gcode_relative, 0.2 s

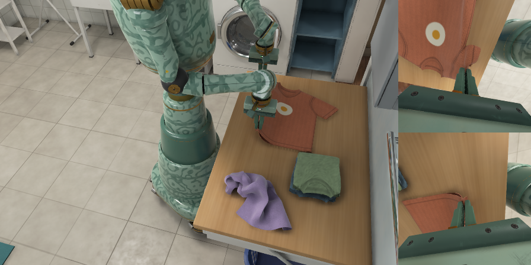R 350 -137 877, 0 0 -100, -100 0 0, 4. L 320 104 925, 1 -1 -100, -100 0 -1, 3. Base. Camera 438 -1022 1790, -24 64 -73, 96 28 -6

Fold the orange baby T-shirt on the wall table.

T1 G91 G1 X-7.4 Y1.6 Z19.1 A0.3 B-0.6 C0.0 S6.5
T2 G91 G1 X-1.7 Y1.3 Z23.5 A0.2 B-0.7 C-0.2 S0.2
